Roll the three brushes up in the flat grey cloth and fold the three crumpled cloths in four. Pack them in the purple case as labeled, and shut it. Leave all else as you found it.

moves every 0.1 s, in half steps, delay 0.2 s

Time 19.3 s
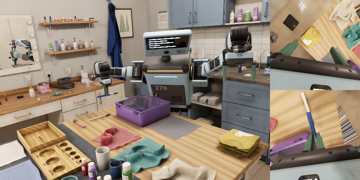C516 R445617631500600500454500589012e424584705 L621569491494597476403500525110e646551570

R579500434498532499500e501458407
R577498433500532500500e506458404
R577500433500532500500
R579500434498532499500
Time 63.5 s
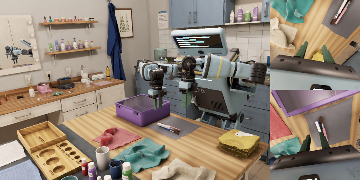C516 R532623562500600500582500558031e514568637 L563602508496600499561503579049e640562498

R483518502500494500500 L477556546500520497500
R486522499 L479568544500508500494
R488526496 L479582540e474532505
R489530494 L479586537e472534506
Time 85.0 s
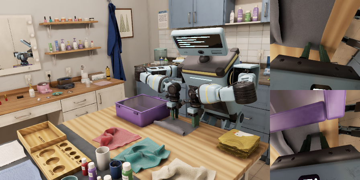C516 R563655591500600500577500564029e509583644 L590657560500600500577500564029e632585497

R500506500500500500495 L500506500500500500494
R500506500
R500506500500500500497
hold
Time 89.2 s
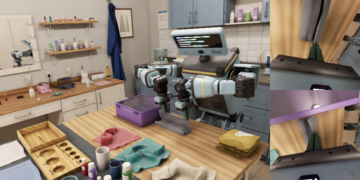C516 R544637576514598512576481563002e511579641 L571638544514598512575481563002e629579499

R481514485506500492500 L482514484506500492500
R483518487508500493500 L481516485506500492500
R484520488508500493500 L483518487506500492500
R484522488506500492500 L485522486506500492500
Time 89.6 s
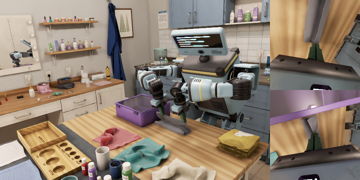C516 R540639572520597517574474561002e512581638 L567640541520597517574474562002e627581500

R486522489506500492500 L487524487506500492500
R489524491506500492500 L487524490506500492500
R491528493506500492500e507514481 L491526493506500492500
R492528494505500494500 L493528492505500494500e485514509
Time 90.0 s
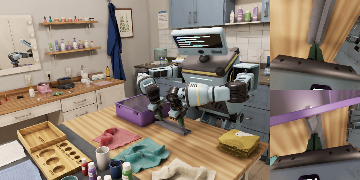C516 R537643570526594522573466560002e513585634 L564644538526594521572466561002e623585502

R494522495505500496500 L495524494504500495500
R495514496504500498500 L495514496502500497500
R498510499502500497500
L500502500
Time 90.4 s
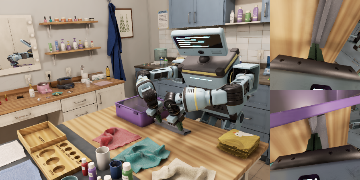C516 R535648568530592526571460558002e515588631 L562650536530592525570461559002e620589504

hold
hold
R500494500499500502500 L500496500
R502490501498500503500 L502490501499500502500
R503482502496500505500 L503482502498500503500
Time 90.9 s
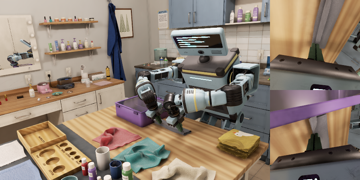C516 R535650568531591526570459558002e515589630 L562651536531591526570460559002e619589505

R505478504496500505500 L505478504496500505500
R505478504496500505500 L505478504496500505500
R505478504496500505500 L506480505496500505500
R506478505495500506500 L508480506495500506500
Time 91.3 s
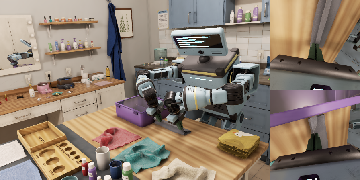C516 R535646568529593524572462559002e514586632 L562648537529593524571462560002e621587504

R509482507492500507500 L509480507494500508500
R513484510491500508500 L510482510494500508500
R513484510493500509500 L511486511493500509500
R513484510494500508500 L513486510493500509500
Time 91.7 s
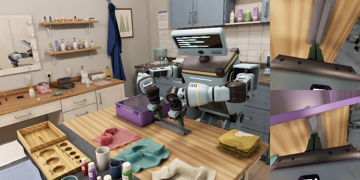C516 R537642569524595520573468560002e513583635 L564643538525595520573468561002e624584502

R513486510494500508500 L513486510493500509500e516476492
R511488511493500509500 L514488511493500509500e516480492
R513490513491500511500 L514488511493500509500e516486492
R516490512493500509500 L516490512493500509500e515486494
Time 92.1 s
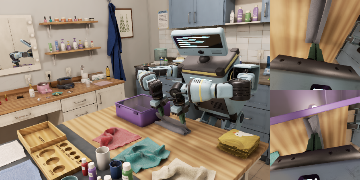C516 R540639572518597515575477562002e512580639 L566640540518597515575477562002e627581500

R516492512491500508500 L516492512493500509500e515486494
R517496513490500510500 L516496512491500508500
R516496515491500511500 L516498515490500510500
R515492514491500511500 L515494514491500511500
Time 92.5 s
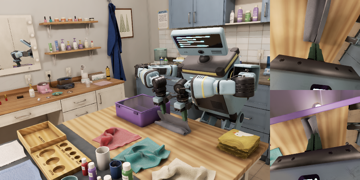C516 R543637575510599508576487563002e510577643 L570638543510599509576487564002e631577498

R516496512493500509500 L516494512493500509500
R513498510494500508500 L513496510494500508500
R508498509495500506500 L509498507495500506500
hold
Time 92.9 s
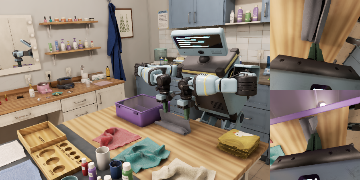C516 R547636577503600502577496564002e510575645 L573637546503600503577496564002e633575497

L502500501
hold
hold
hold
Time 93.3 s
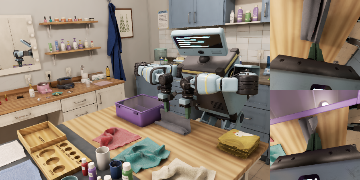C516 R548635578500600500577500564002e510574646 L574637547500600501577499564002e634575497

R498498499 L500498500497500500500
R498494499 L498494499
R497492498 L497492498
R496490495 L495490496
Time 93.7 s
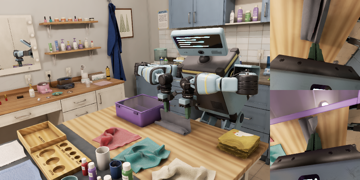C516 R547635578500600500577500564002e510574646 L574636547500600500577500564002e634575497

R495490494 L494490495500502500500
R494490495e502488501 L494490495
R494490495 L494490495
R494490495 L494490495
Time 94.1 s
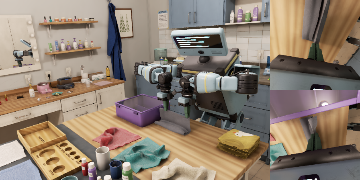C516 R547633577500600500577500564002e510573645 L573634546500600500577500564002e633574498

R494492495 L494492495
R494492495 L494492495
R495492494 L494492495
R495490494 L494492495
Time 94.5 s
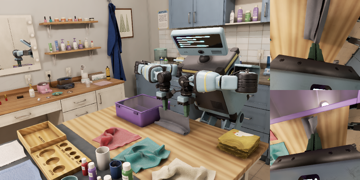C516 R545631576500600500577500564002e511571645 L572632545500600500577500564002e633573498

R492490494 L494492495
R494492495 L494492495
R495494496 L494492495
R495496496 L496494495
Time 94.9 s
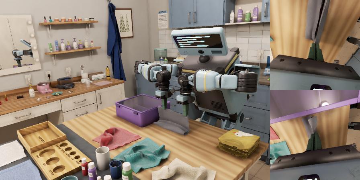C516 R544629575500600500577500564002e511571645 L570630544500600500577500564002e633572498

hold
hold
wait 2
R497500498501500498500 L497502498
R494502495502498497500 L492504494502500497500
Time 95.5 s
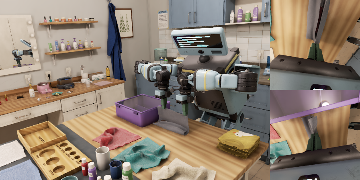C516 R543628574500600500577500564002e511570645 L570630543500600500577500564002e633572498

R489506491505498494500 L489506491505500494500
R487508487506500492500 L486506489506498492500
R487508487506500492500 L484508488506498492500
R486508489506500495500 L484508488506500492500
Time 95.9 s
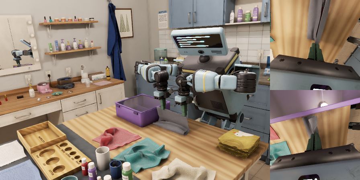C516 R541629573504600503576495564002e511571644 L568630542503600502577496564002e632573499

R486508489506500495500 L485508486505500494500
R484508488505500494500 L485508486505500494500
R485508486506500492500 L484508488506500495500
R486510489506500492500 L484510488506500495500
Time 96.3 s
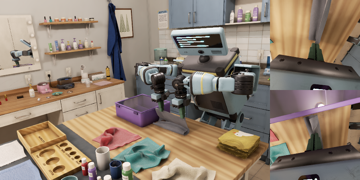C516 R538631570508599507576489564002e512574641 L565632539509599507576489564002e629575500

R486512489505500494500 L486512489505500494500
R486512489504500495500 L487512487505500494500
R487514487505500494500 L486512489505500494500
R489516489506500495500 L487514490505500494500
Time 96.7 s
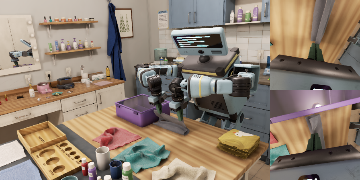C516 R535633568514598511575482563002e512576638 L562635537514598511576482563002e626578501

R489516489506500495500 L487516490505500494500e485504509
R487514490505500494500 L489516489505500494500
R489516491505500494500 L489516489505500494500
R489516491505500494500 L491516493506500492500
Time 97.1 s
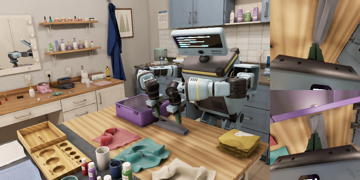C516 R532637565519597516574475562002e514580633 L559638534519597515574476562002e622580503

R491518493505500494500 L491518493505500494500
R492518494506500492500 L491520493505500494500
R495520494506500492500 L493520492506500492500
R495520494505500494500 L494520495506500492500
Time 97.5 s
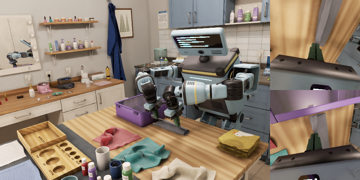C516 R530640564523595519573470561002e515582631 L557641532523595519573470561002e620582505

R494522495506500495500 L495520496505500494500
R495522496506500495500 L495520496504500495500
R498522499504500495500 L497522498504500495500
R500522500504500495500 L498524499504500495500
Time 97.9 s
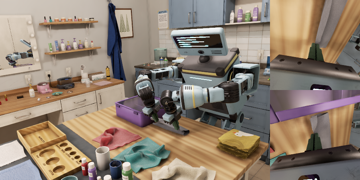C516 R529644563528593524571463560002e517586627 L556646531528593523571464560002e617586507

R500518500 L500518500502500497500
R498512499501500498500 L500512500501500498500
R500508500 L500508500501500498500
hold
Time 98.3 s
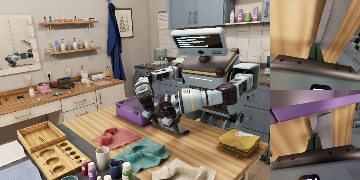C516 R529649562530592526570460559002e518590625 L555650531531592525570460559002e615590509

R500500500 L500500500
hold
hold
R500506500502500497500 L502506501501500498500
R500514503504500495500 L502512501504500498500
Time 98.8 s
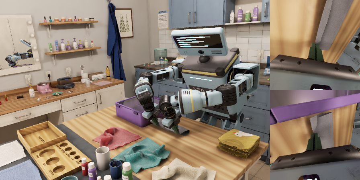C516 R529649562530592526570460559002e518590625 L555651531531592525570460559002e614590509

R500518503504502495500 L502516501505500496500
R500514503502502497500 L502514501
R502508501 L503510502501500498500
hold
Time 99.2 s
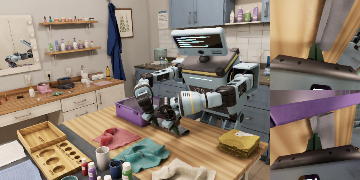C516 R529652563533590528569457557002e519592624 L556653531533590528569457558002e614592509

R500502500
hold
hold
hold
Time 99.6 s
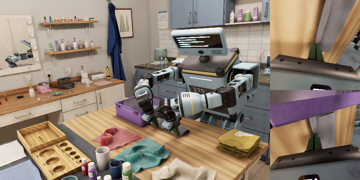C516 R529653563534590528569456557002e519592624 L556654532533590528569457558002e614593509

hold
R498498499500500500510 L497498498500500500510
R497496498500500500516 L495498496500500500516
R497496498 L495498496
R497496498 L497498498
hold
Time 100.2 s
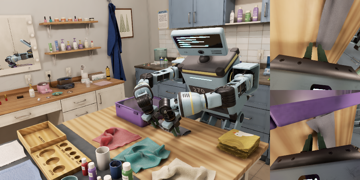C516 R529652563534590528569456557018e519592623 L555654531533590528569457558018e614593510

L498498499
hold
hold
R498488496498498503504 L498488499496500502505
R495472494493498509514 L494476498492500507514e505474494
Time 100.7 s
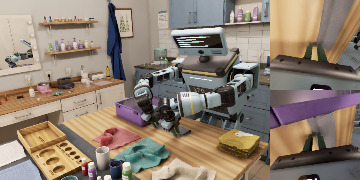C516 R528652562534590528569456557018e519592623 L555653531533590528569457558018e613592510

R492454494489500514500e488454519 L492460497489500514500
R490442497487500517500e485452526 L496452499487502517509
R488436499484500518500e484450531 L498452509484500518500
R486438505484500518503e483454538 L504462518484500518510
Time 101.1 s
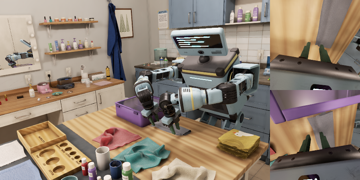C516 R527645561526594523572465560032e518587625 L554647530527594522572465560038e615588508

R485436509485500516500 L508466526487500517500
R487438513487500517500 L510470530487500517509
R485442516487500517500 L508472532487500517500
R483444519485500516500 L507474531487500517508
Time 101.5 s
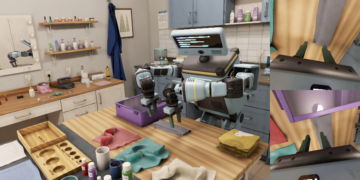C516 R524631562514598511575482563035e515577633 L555639535514598511576482563057e620580505

R477452523487500513500 L504478531487500513500
R474462528491500511503 L501484531490500510506
R469472534495500506500 L498488532495500506500
R464478540 L497492530499500502505
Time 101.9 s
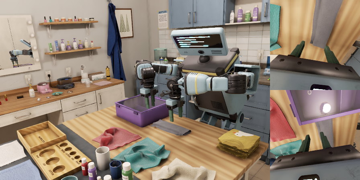C516 R520620567502600502576497564035e512570642 L556633541502600501577497564074e623575504

R460486545 L492496529500500500500
R459492549 L491500528500500500506
R458494551e492496549 L491500528
R458494548 L491500528500500500503
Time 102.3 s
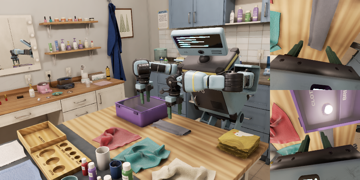C516 R512616576500600500577500564038e510568652 L555632548500600500577500564085e620573506

R465494539 L493500522e487490513
R475498529 L495500516e490494510
R487500513 L497500508e494500505
R498500503 Le500502500
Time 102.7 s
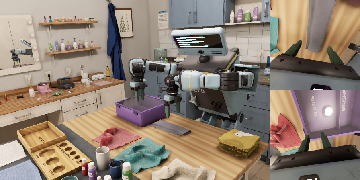C516 R504614586500600500576500564038e508568662 L553632553500600499577500564088e617572509

hold
hold
hold
hold
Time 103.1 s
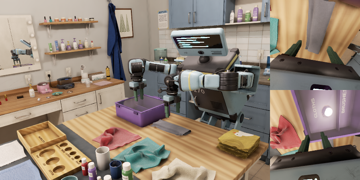C516 R503615587500600500576500564038e508569663 L553632554500600500577500564088e616572509

L498510503500500500504
L495520506500500500510
L491532511
L489540511500500500507
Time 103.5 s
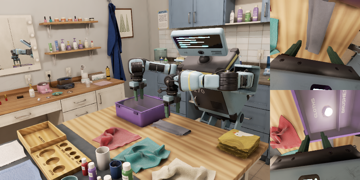C516 R503614587500600500576500564038e508568663 L552634554500600500577500564098e615573510

L489544514
L490546513502500501503
L493546509e489518507
L494546505
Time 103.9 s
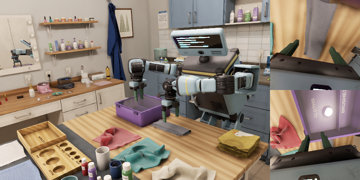C516 R503614587500600500576500564038e508568663 L550643557500600500577500564108e612579512

L496546505
L499546504
L500538500
L500528500
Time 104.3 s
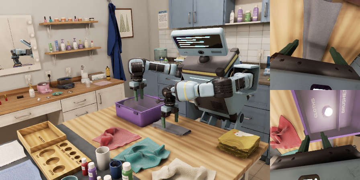C516 R503614587500600500576500564038e508568663 L549652558500600500577500564108e611582513

hold
L500504500
hold
hold
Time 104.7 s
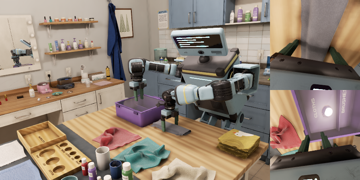C516 R503614587500600500576500564038e508568663 L549657558500600500577500564108e610586513

L497500498
L494500495
L494500495
L494500495
L495500494
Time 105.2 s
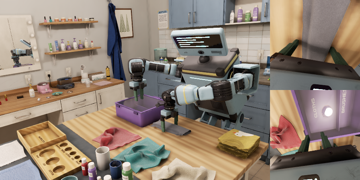C516 R503614587500600500576500564038e508568663 L548657558500600500577500564108e610586513

L493500492
L492498494
L494498495
L494500495
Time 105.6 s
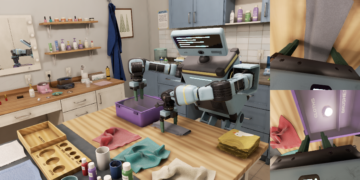C516 R503614587500600500576500564038e508568663 L547657556500600500577500564108e610586513

L494500495
L495500496
L498500499
hold
